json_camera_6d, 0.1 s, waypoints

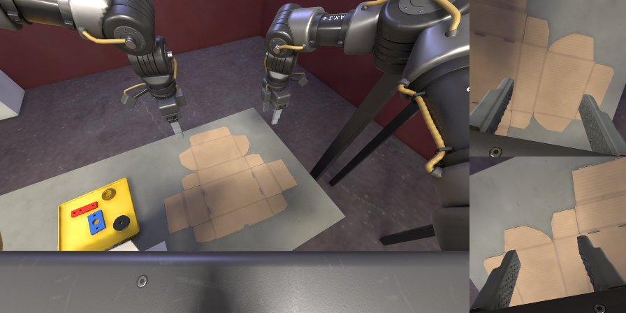R 134 -158 657, 0 56 83, 35 78 -52, 63. L -180 -97 545, 0 56 83, -35 -78 52, 71. Base. Head 0 56. Camera 699, 0 -56 -83
{"right": {"position": [0.134, -0.158, 0.657], "rotation": [0.936, -0.293, 0.195, 0.352, 0.776, -0.524], "gripper": 0.063}, "left": {"position": [-0.180, -0.097, 0.545], "rotation": [-0.936, 0.292, -0.197, -0.353, -0.775, 0.524], "gripper": 0.071}, "base": [0.000, 0.000, 0.000], "head": [0.000, 0.977]}

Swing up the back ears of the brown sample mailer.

{"right": {"position": [0.109, -0.111, 0.727], "rotation": [0.934, -0.290, 0.208, 0.356, 0.773, -0.526], "gripper": 0.001}, "left": {"position": [-0.197, -0.036, 0.635], "rotation": [-0.938, 0.289, -0.191, -0.346, -0.779, 0.523], "gripper": 0.010}, "base": [0.000, 0.000, 0.000], "head": [-0.017, 0.973]}
